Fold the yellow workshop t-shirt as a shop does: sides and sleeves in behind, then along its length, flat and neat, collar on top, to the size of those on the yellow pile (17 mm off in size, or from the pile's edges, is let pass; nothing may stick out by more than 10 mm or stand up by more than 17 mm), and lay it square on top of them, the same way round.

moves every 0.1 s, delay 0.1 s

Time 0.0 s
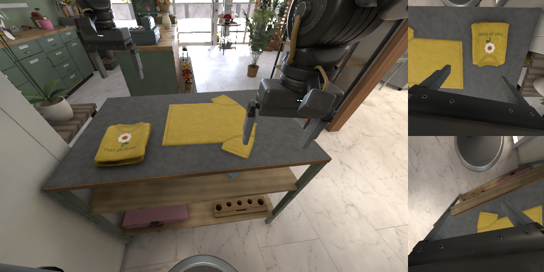C543 R537557307500600500401500510110e585467262 L435546370500600500401500510110e424485307

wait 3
R500501500e500496504 Le493496501
Re500492507 L500501500e489494502
Re500490509 Le486491503
Re500489509 Le486492503
Re500488511 Le485490503
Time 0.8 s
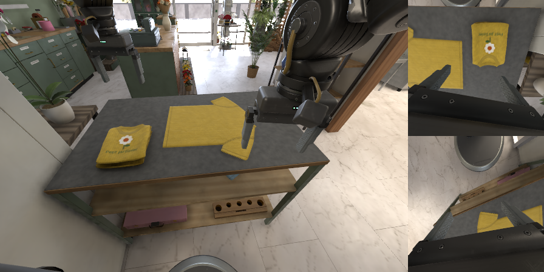C543 R537561307500600500401500510110e585468264 L435550370500600500400500510110e421487308

Re499486512 Le484489504
Re499485514 Le484488504
Re498484515 Le484488505
Re497484516 Le485488505
Re497484516 Le486488505
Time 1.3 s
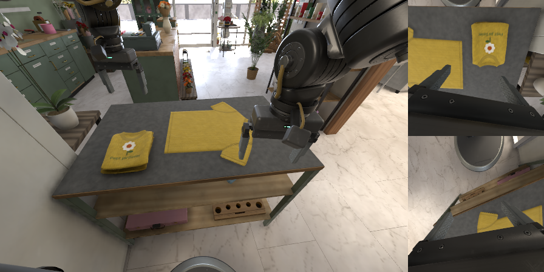C543 R537571307500600500400500510110e585472270 L435560370500600501400500510110e414491310

Re496485516 Le487488505
Re496486516 Le489488505
Re496486516 Le489488505
Re496486517 Le490489506
Re495487517 Le491489506
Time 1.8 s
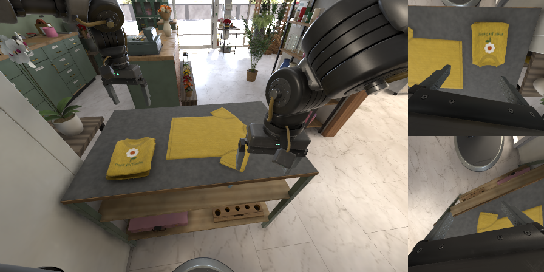C543 R537582307500600500400500510110e583475278 L435571370500600500401500510110e408497312

Re495487517 Le492489506
Re495489514 Le493490505
R500499500e496491512 Le494492504
Re497493509 L500499499e496493503
Re498495508 Le497494502
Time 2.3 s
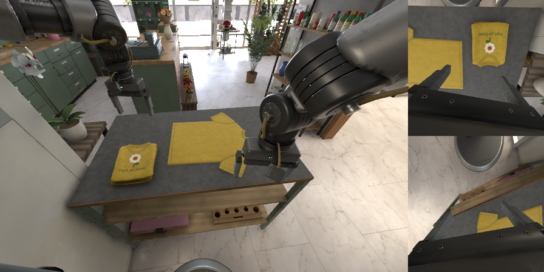C543 R537592307500600500400500510110e580479285 L435581370500600500400500510110e405502315

hold
Re499497503 L500499500e499498501
hold
hold
hold
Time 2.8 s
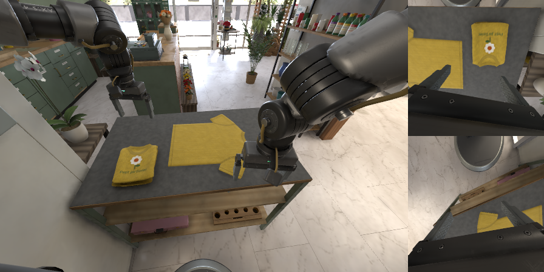C543 R537595307500600500401500510110e580481288 L434583370500600500401500510110e404502316

hold
R500501503500503500460 L503501500500503500460
R500503507500507500460e505508509 L505504499500507500460
R500505510500510500460e509513514 L507507499500510500460
R500506512500511500460e512517517 L507508499500510500460
R501507513500512500460e510518517 L508509499500512500460
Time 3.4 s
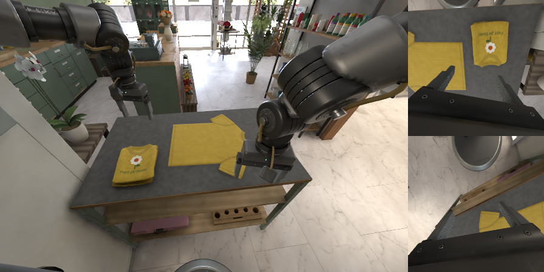C543 R537596309500600500402500517093e581483291 L436585370500600500402500517086e404503316

R501508513500513500463e506515514 L508510498500513500471
R500509514500514500500 L509512497500514500500
R500510515500515500500 L510514497500515500500e502508506
R499511517501516500500 L511515498500516500500e501512508
R500513518501516500500 L511516498500517500500e501512508
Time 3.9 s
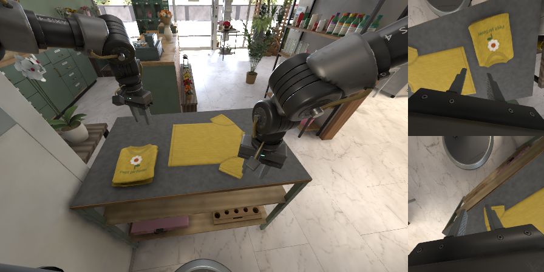C543 R537600316500600499408500539042e583491297 L440590369500600500408500539042e405505318

R500514518500517500500e501519515 L511518498500517500500
R500515519500518500500e505524518 L512519497500518500500
R500516519500519500500e504524517 L512521497500518500500e504513509
R501518519501518500500 L513522498500518500500e502517510
R501519519500518500500 L512524497500519500500
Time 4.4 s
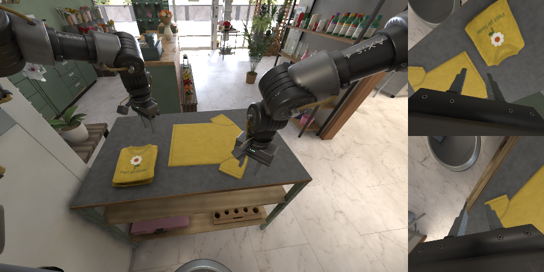C543 R537607325500600500423500564042e584500305 L446599368500600500423500564042e407510322

R499519520500518500500 L512525497500519500500
R499520520500519500500e499524514 L512525497500519500500
R501521519501519500500e503528515 L512526497500518500500e506518509
R501521518501518500500e503527513 L512526498500517500500e504521510
R500520517501517500500 L512526498500517500500
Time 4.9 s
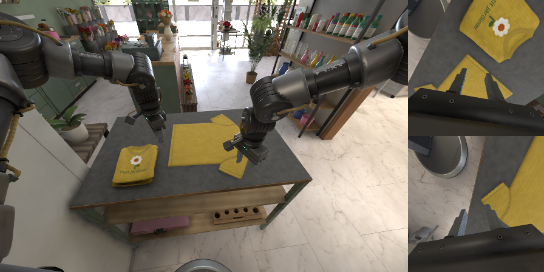C543 R537617334500600500447500585042e583511312 L452612366500600500448500585042e410518327

R499520517500516500500 L511526498500516500500
R500520516500515500500 L510525498500515500500
R501519515500514500500 L510525498500515500500
R501518514501514500500 L509524498500514500500
R500517513500513500500 L508522498500513500500
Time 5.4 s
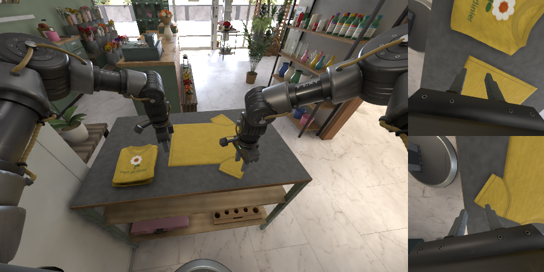C543 R538627343500600500472500596042e582522317 L457625365500600500472500596042e414527331

R499517512500512500500 L507520498500511500500e502518505
R500514510500510500500 L506518498500510499500e501519505
R500513508501508500500 L505516499500508500500
R500507505501505500500 L504510499500505500500
R500504502 L502504499
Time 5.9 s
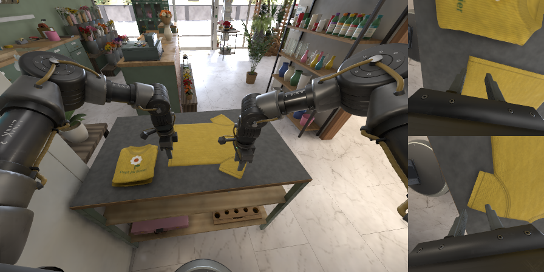C543 R538635348500600500491500600042e580529319 L461635365500600500491500600042e417535333

hold
hold
hold
hold
R500504500 L500504500
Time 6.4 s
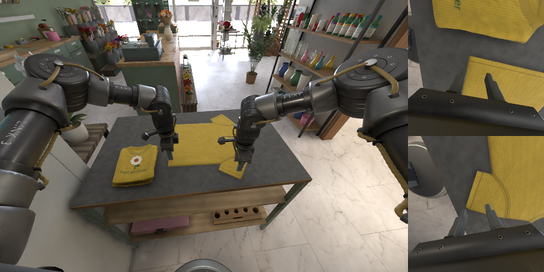C543 R538636349500600500493500600042e580530320 L461636364500600500493500600042e417536334

R500509500e503511502 L500510500
R500515500e502520504 L499516500
R500518500e502521504 L499518501
R500519501 L499519501
R500519500 L499518500
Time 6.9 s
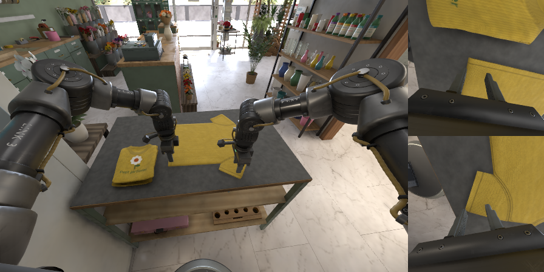C543 R537640349500600500493500600042e580536321 L461641365500600500493500600042e418539334

R500517500 L499516500
R500513500 L499513500
R500507500 L499508500
hold
R499500500 L500500500
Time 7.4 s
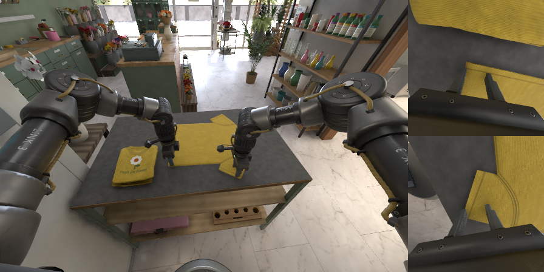C543 R538648349500600500493500600042e580542322 L460648365500600499493501600042e418544335

hold
hold
R500500500
R500501500 L500501500
R500503500 L500502500
R500503500 L500503500
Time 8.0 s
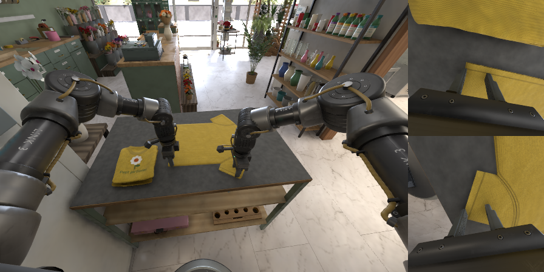C543 R537648349500600500493500600042e580542322 L460648365500600500493500600042e418544335

R500503500 L500503500
R500503500 L500503500
R500503499 L500503499
R500503499 L500503499
R500503499 L500504500
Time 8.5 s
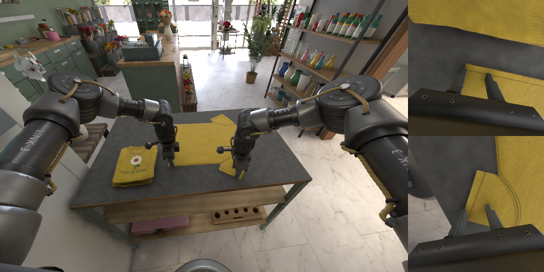C543 R537650349500600500493500600042e579543322 L460650365500600500493500600042e418546335

R500503500 L500504500
R500504500
hold
R500503500
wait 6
R500503500500500500496 L500503500500500500496
hold
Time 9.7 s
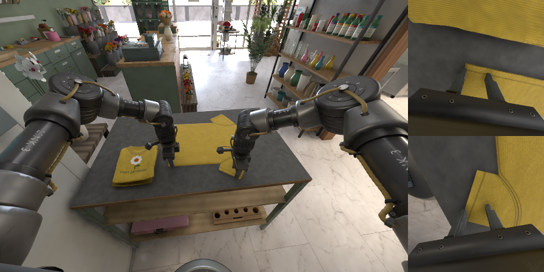C543 R537650349500600500493500600042e579544323 L460650365500600500492500600042e419546336

hold
R500503500500500500496 L500503499499501500496
hold
R501503500500500500496 L500503499499500500496
hold
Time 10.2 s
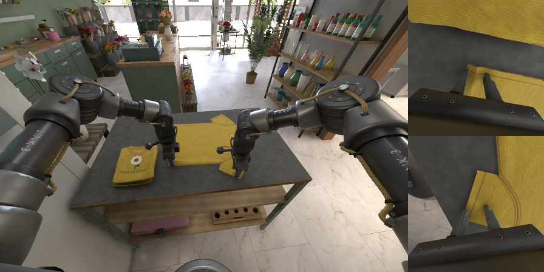C543 R537650349500600500493500600035e579544323 L460650365500600501493499600035e419546336

R500503501500500500496 L500503499499500500496
L500504499
R500503501500500500496 L500504499499500500496
L500503499
R501503500500500500496 L500503499499500500496
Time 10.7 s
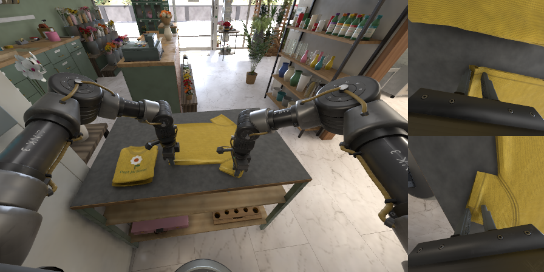C543 R537650349500600500493500600025e579544323 L460650365500600501493499600024e419546336

hold
R501503500500500500496 L499504499499500500496
hold
R500503501500500500496 L499503499499500500496
hold
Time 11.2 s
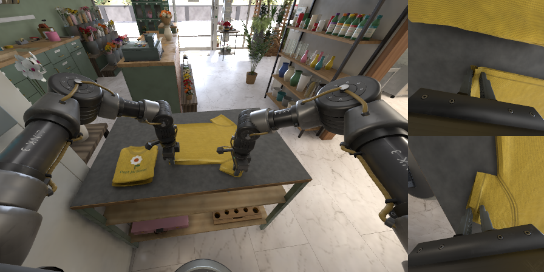C543 R537650349500600500493500600018e579544323 L460650365500600501493499600017e418546336

R500503501500500500496 L500504499499500500496
hold
R501503500500500500497 L500503499499500500497
hold
R501503500500500500497 L499504498499500500497
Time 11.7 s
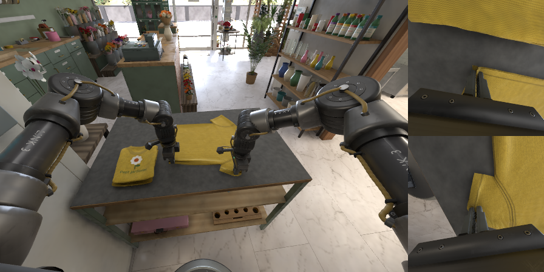C543 R537650349500600500493500600006e579544323 L460650366500600501493499600004e418546336

hold
hold
L500503498
hold
R500503500500500499506 L500504499499500500506
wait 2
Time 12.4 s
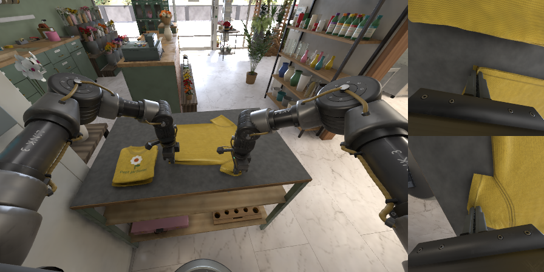C543 R537650349500600500493500600002e579544323 L460650365500600501493499600003e418546336

L499503499
hold
hold
hold
L500504499
hold
hold
L500503499
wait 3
R500502498 L499503496
R500501495 L499502493
R500500491 L499500490
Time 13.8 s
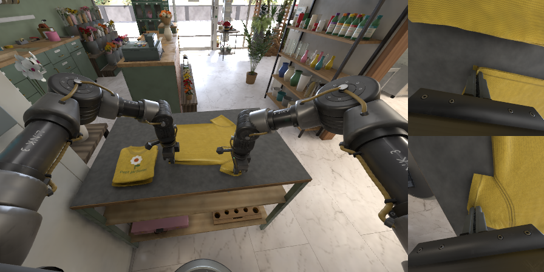C543 R537650349501600501493499600002e579543323 L460650365500600501493499600003e418546336

R500499488 L499499488
R500498487 L499498486
R500498486 L499497486
R500498486499500501500 L500497486
R500498486 L500498486
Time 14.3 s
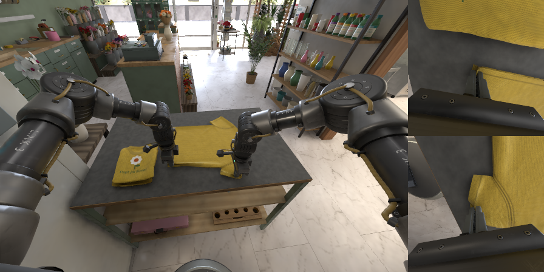C543 R537649344500600500493500600002e581542322 L460649359500600500493500600003e415545335

R500498486 L499498486
R499498485 L499499486
R499498486 L499499486
R499499487 L499500486
R500500488 L500500488
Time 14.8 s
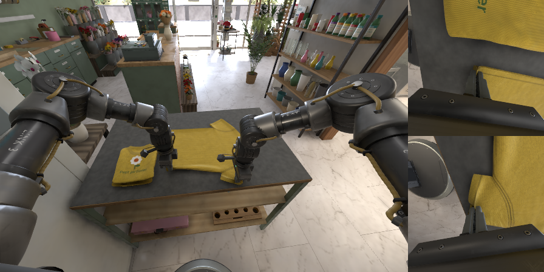C543 R537649337500600500493500600002e584542321 L460649353500600500493500600003e412545334

R500501489 L500500489
R500501491 L500500490499500501500
R500501492 L499501492
R500500495 L500501495
hold
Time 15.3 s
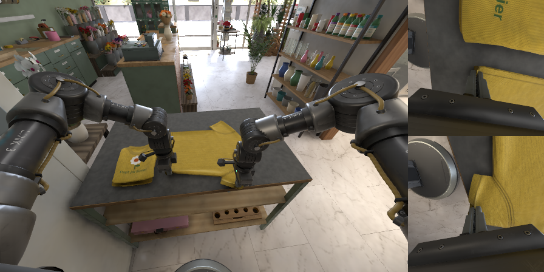C543 R537649332500600500493500600002e584542321 L459649348500600499493501600003e411545334

hold
hold
R500498496 L500498497
R500497493 L500497493e498494499
R499495490 L499496490
R499495489 L499495489
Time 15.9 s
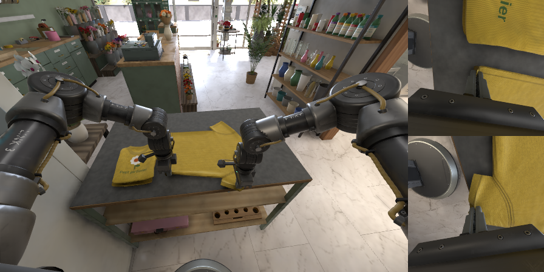C543 R537648330500600500493500600002e585541321 L459648346500600499493501600003e411544333

R499494487 L499495488
R500495486 L500495487
R500495485 L500495485
R500495485 L500495484
R499495484 L499496483
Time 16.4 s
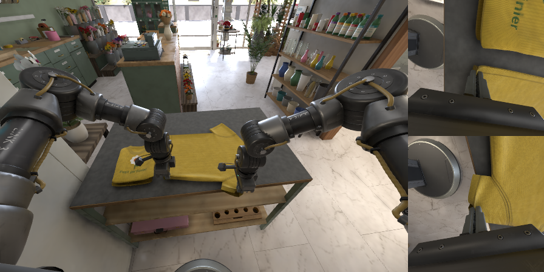C543 R536645324500600500493500600002e586539320 L459645340500600499493501600003e410542333

R499495483 L499497483
R499497483e497495500 L499498484
R500498484 L499498484
R500498485 L499499484
R500499485 L500499485
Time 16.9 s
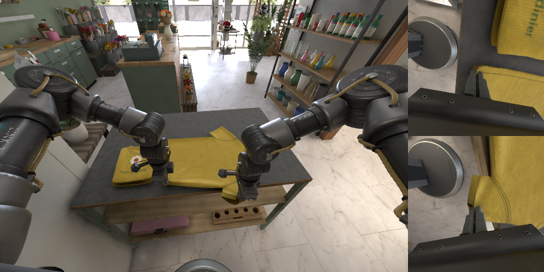C543 R536644316500600500493500600002e585537320 L459644332499600500493500600003e408541332

R499499487 L500500487
R499500487 L500500488
R499500489 L499501489
R500501491 L499501491
R500500495 Le501499500
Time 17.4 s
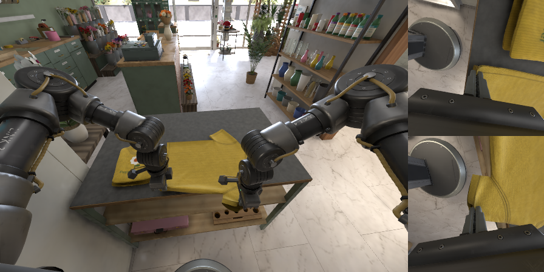C543 R536643310500600500493500600002e584537321 L459644326499600499493501600003e408542332

L500500498
hold
hold
hold
R500497501500501500500 L500499501500501499500
R500493502 L500498501500502499500
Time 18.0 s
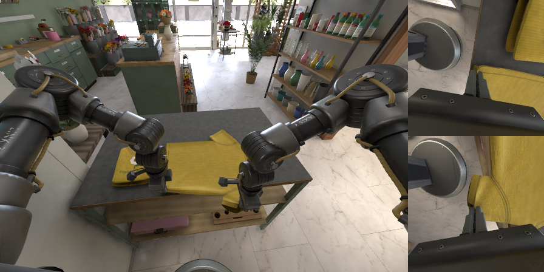C543 R536643309500600500493500600002e584537321 L458644325499600499493501600003e409541333

R500489504499501499500 L500497502
R500488505 L500497502499501500500
R499487507499501500500 L500498503498500500500
R499487507499500500500 L500498504498500500500
R500487509498500500500 L500497504498500500500
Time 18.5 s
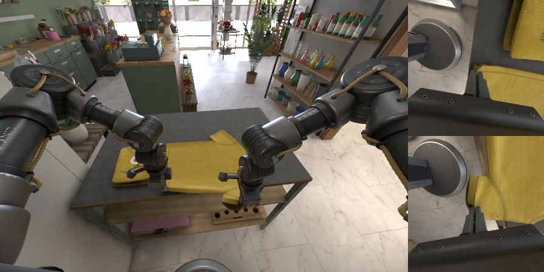C543 R535638311500600499494501600002e585533320 L458643326500600498495502600003e408540332

R500487510 L500497504498500500500
R499487512498500500500 L499497504497500500500
R499486514498500500500 L499497505497500499500
R499486516498500500500e500487497 L500497505497500499500
R499487517498500500500 L500498505
